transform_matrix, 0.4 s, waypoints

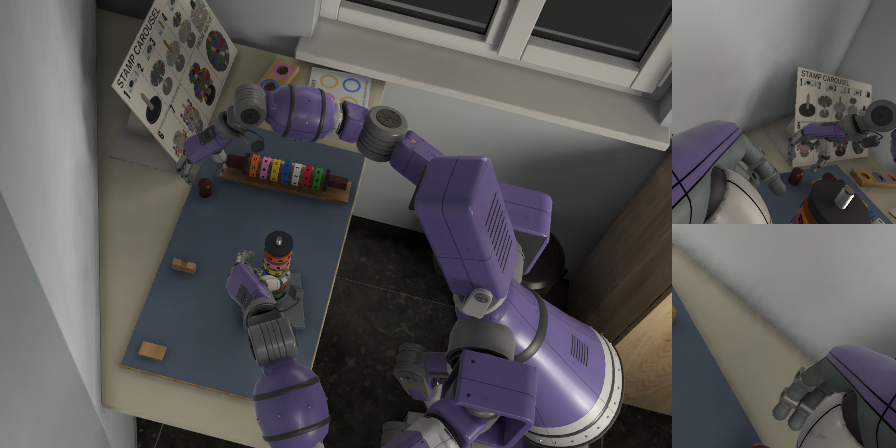R 734 -232 81, 0 0 -100, 87 49 0, 47, tips 15 16 124, 24 78 125, 7 78 125, -10 40 66. L 521 41 246, -22 -79 -58, -96 27 0, 39, tips 15 -10 125, 16 -84 125, 6 -44 75, -10 -40 66. Base. Camera 390 740 1539, 2 -54 -84, -97 -21 12
right matrix: -0.495 0.869 -0.003 0.734 0.869 0.495 0.000 -0.232 0.001 -0.002 -1.000 0.081; gripper: 0.047; thumb: 0.015 0.016 0.124; index: 0.024 0.078 0.125; middle: 0.007 0.078 0.125; ring: -0.010 0.040 0.066
left matrix: -0.152 -0.964 -0.218 0.521 -0.560 0.266 -0.785 0.041 0.815 0.003 -0.580 0.246; gripper: 0.039; thumb: 0.015 -0.010 0.125; index: 0.016 -0.084 0.125; middle: 0.006 -0.044 0.075; ring: -0.010 -0.040 0.066
base: 0.000 0.000 0.000

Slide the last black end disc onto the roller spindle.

right matrix: -0.493 0.870 0.000 0.733 0.870 0.493 0.003 -0.232 0.002 0.001 -1.000 0.082; gripper: 0.046; index: 0.024 0.077 0.125; middle: 0.006 0.078 0.125; ring: -0.010 0.040 0.065
left matrix: -0.150 -0.964 -0.219 0.515 -0.555 0.265 -0.788 0.012 0.818 0.003 -0.575 0.245; gripper: 0.040; thumb: 0.015 -0.010 0.124; middle: 0.006 -0.044 0.074
base: -0.001 0.001 -0.001
